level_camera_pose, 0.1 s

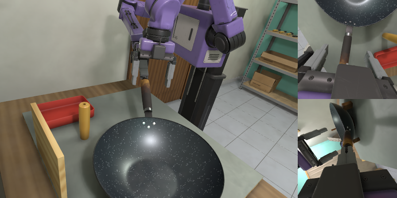R 30 287 665, 15 34 -93, 5 93 35, 4. L 49 254 546, 2 99 -13, -99 0 -15, 94. Base. Camera 463, 8 50 86, 99 -16 0
R507572416515534407505593535004 L512563386502599487401500485094 B500500500

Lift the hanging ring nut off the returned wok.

R508572416515534407459588525000
